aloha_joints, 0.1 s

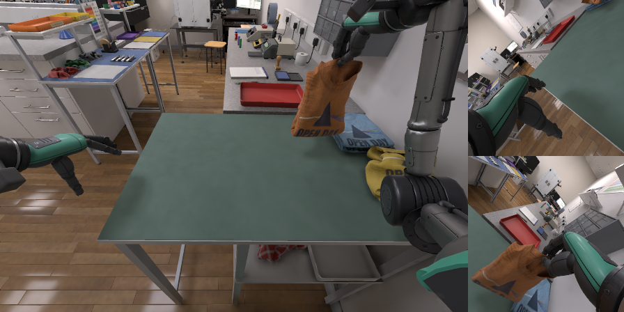R joints 51 35 7 110 27 -102 0, 543 -400 1178, 30 -17 -94, 95 -4 31, 0, tips 16 48 121, 21 60 125, 4 56 123, -12 54 121, -28 56 109. L joints 30 66 -23 118 76 -52 -5, 500 215 981, 18 -15 -97, -75 61 -24, 96, tips 15 12 123, 21 -106 124, 5 -107 126, -12 -107 122, -28 -104 102. Torso joints 267. Base. Head -14 38. Camera 127 -21 1325, 70 -19 -69, -24 -97 2
[0.528, 1.160, -0.401, 2.056, 1.331, -0.904, -0.082, 1.00, 0.015, 0.012, 0.123, 0.021, -0.106, 0.124, 0.005, -0.107, 0.126, -0.012, -0.107, 0.122, -0.028, -0.104, 0.102, 0.895, 0.611, 0.128, 1.920, 0.467, -1.774, -0.006, 0.00, 0.016, 0.048, 0.121, 0.021, 0.060, 0.125, 0.004, 0.056, 0.123, -0.012, 0.054, 0.121, -0.028, 0.056, 0.109, 0.267, 0.000, 0.000, 0.000, -0.245, 0.664]

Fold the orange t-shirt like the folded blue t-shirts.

[0.528, 1.160, -0.402, 2.058, 1.329, -0.905, -0.079, 1.00, 0.015, 0.012, 0.123, 0.021, -0.106, 0.124, 0.004, -0.107, 0.126, -0.012, -0.108, 0.121, -0.028, -0.104, 0.103, 0.882, 0.637, 0.167, 1.904, 0.492, -1.765, -0.042, 0.00, 0.019, 0.066, 0.111, 0.020, 0.044, 0.119, 0.004, 0.053, 0.121, -0.012, 0.054, 0.121, -0.028, 0.056, 0.109, 0.267, 0.000, 0.000, 0.000, -0.245, 0.665]
